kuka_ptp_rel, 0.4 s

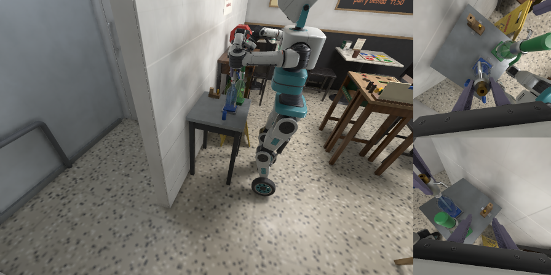R joints 44 79 -38 137 -103 66 20, 425 -233 1025, 48 33 -81, 57 -82 0, 60. L joints 84 13 -77 100 -94 102 41, 397 2 998, 0 0 -100, -70 -71 0, 43. Torso joints 399. Base. Camera 214 1318 1496, 21 -74 -64, -95 -30 4

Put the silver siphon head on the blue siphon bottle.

R: PTP_REL {A1 0.10, A2 -0.04, A3 0.05, A4 -0.02, A5 0.11, A6 0.13, A7 -0.01}
L: PTP_REL {A1 1.48, A2 0.46, A3 -3.60, A4 0.01, A5 0.94, A6 -3.47, A7 0.06}
L: GRIP(33.5)
